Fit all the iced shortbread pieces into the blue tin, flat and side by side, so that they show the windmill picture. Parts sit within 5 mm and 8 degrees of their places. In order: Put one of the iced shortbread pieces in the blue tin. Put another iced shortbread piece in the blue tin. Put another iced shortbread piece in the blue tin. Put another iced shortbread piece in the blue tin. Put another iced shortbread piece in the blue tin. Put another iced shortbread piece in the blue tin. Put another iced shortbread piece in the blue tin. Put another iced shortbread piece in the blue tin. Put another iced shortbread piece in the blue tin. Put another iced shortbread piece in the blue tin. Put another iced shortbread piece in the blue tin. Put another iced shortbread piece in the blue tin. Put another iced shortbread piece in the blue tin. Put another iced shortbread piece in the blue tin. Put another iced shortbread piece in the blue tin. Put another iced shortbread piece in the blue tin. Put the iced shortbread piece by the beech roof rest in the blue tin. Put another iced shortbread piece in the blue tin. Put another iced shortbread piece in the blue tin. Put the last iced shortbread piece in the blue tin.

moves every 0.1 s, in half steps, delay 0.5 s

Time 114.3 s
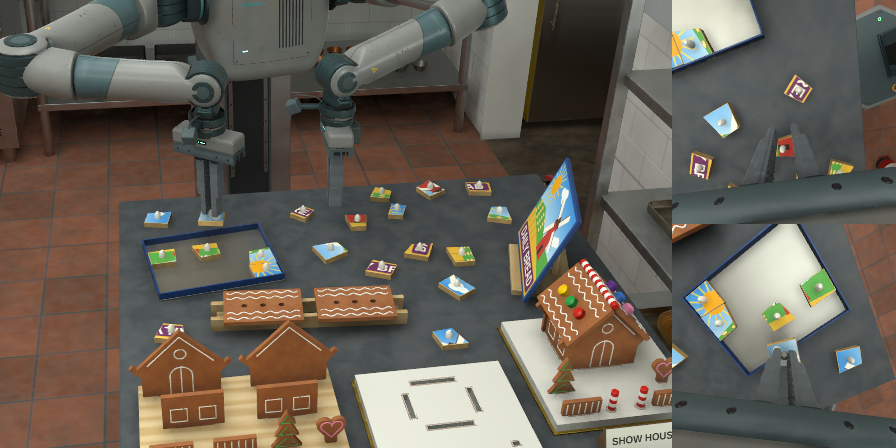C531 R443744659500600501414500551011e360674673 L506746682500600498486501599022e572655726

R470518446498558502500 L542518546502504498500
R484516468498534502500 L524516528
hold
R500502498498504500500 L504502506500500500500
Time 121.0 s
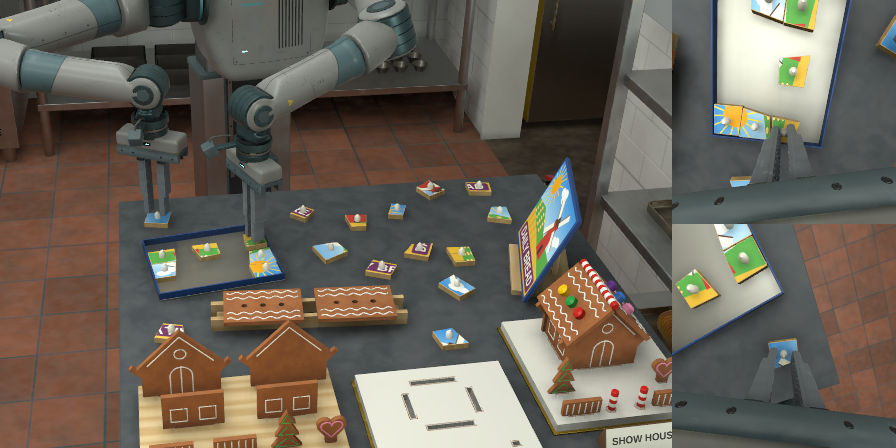C531 R415753677500600500405500530022e333676693 L466752654500600500444500583011e527666710

hold
hold
R500496502 L500494502
R500480502 L500480502
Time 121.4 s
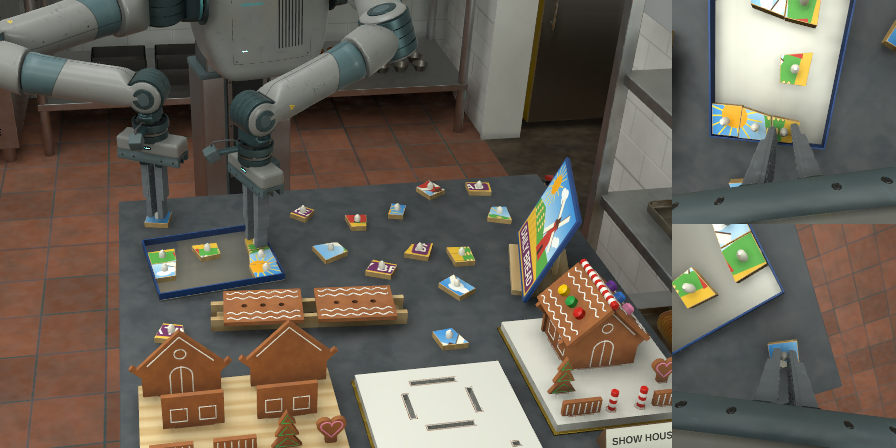C531 R415755677500600500405500530011e333677693 L467754653500600500444500583022e528667710

R500462500 L502462502
R504448490498508500500 L514452504e510470504
R508444474500516500500 L534454504e526470506
R514452458500528500500 L574470503500502500500e558480511
R519464438500538500500 L614484501500504500500e590490517
R527480408500554500500 L654494501500506502500e620494525
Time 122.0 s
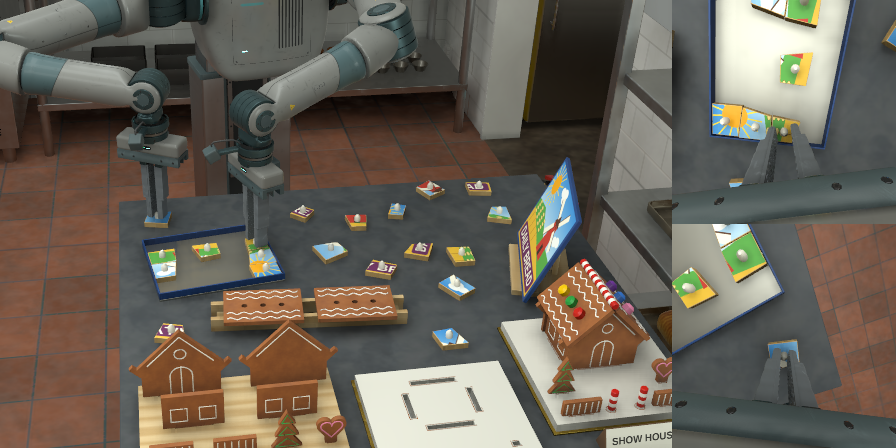C531 R415754677500600500405500530011e333677693 L467753653500600500444500583022e528667710

R533488378500572500500 L678498504500508502500e630494533
R539494356500584500500 L690498504500508500500
R539496348498590502500 L692498504500508500500
R539498346498592502500e589498439 L690498504500508500500e614510547
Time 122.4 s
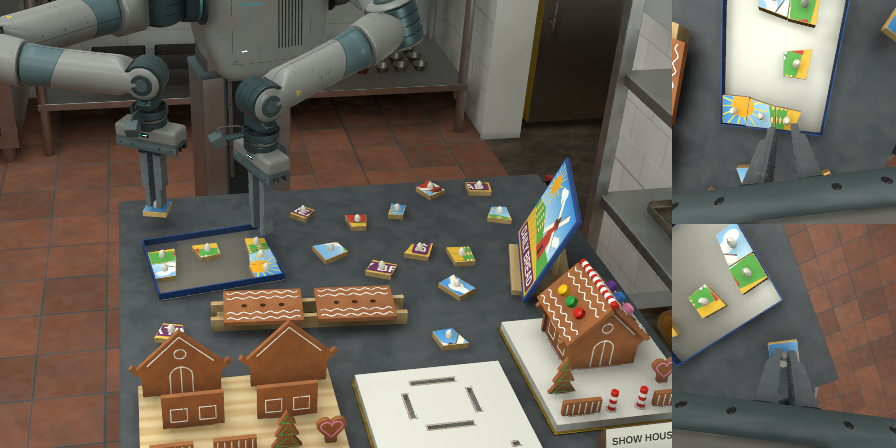C531 R416746673500600500407500537011e334674692 L471746653500600500444500583022e532662711

R537498350496590502500e593496443 L686498504502508500500e602508551
R535500368496578500500 L670500503502508498500e582510545
R529504392496564500500 L646502503500506498500e564512537
R521512420496548500500 L608508503500504498500e544518526
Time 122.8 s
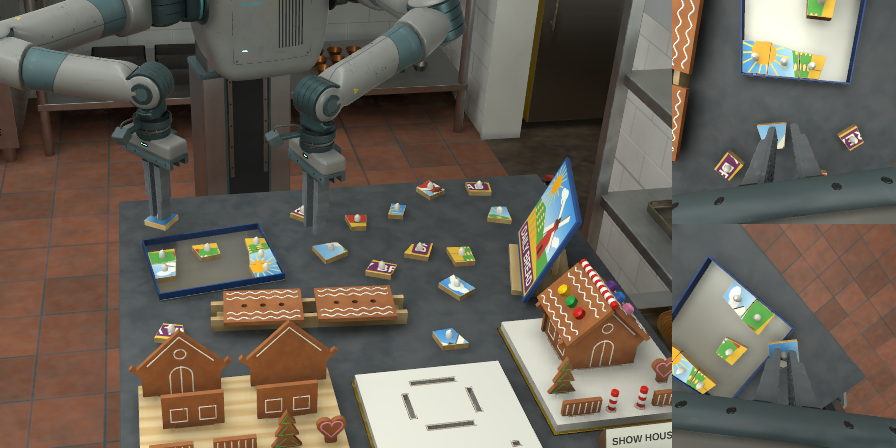C531 R421744655500600501427500568011e342673685 L499746653500600499447500585022e554660716

R512520444498536500500 L574516505e528516518
R508516468498522500500 L540514502500502500500
R504508486
L506500502
